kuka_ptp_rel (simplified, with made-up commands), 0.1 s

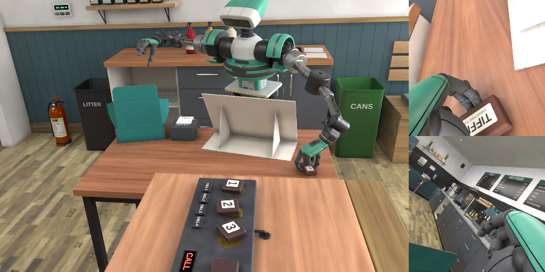R joints 83 95 -58 128 53 -33 49, 532 -303 387, 68 12 -72, 71 12 70, 55, tips 15 -1 124, 15 94 125, 6 43 74, -10 40 66, -21 39 60. L joints 64 59 -53 31 114 -76 -90, 515 562 15, 1 -1 -100, -65 76 -1, 44, tips 15 -17 124, 24 -76 125, 6 -76 125, -10 -40 62, -21 -40 56. Torso joints 240. Base. Camera 1825 1036 814, -72 -55 -43, -59 81 -5

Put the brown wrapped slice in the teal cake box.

R: GRIP(54.3)
L: PTP_REL {A1 0.03, A2 -0.04, A3 -0.01, A4 -0.09, A5 -0.02, A6 -0.02, A7 -0.04}
L: GRIP(29.3)
L: SET_ring({ring_x 0.1, ring_y 0.0, ring_z -1.7})
L: SET_little({little_x -0.3, little_y 0.0, little_z -1.0})
